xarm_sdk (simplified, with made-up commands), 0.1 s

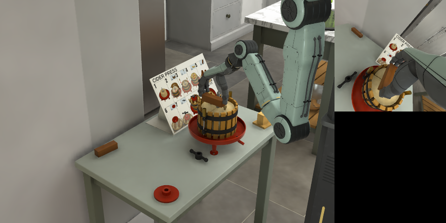R 454 -107 231, 0 1 -100, 100 -4 0, 96, tips 20 0 149, 27 115 150, 5 116 150, -16 112 145. Base. Camera -402 1254 1072, 55 -68 -49, -78 -62 -2
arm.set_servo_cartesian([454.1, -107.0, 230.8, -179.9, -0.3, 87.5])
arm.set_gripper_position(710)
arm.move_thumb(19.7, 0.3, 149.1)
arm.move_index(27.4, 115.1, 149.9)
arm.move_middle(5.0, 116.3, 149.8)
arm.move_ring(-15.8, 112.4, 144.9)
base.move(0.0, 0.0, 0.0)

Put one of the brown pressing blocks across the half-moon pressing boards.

arm.set_servo_cartesian([454.1, -106.6, 212.7, -179.9, -0.5, 87.0])
arm.set_gripper_position(603)
arm.move_thumb(20.4, 13.8, 149.9)
arm.move_index(27.1, 105.8, 151.2)
arm.move_middle(4.9, 113.0, 149.9)
arm.move_ring(-15.8, 112.6, 144.9)
base.move(-0.1, 0.0, 0.0)
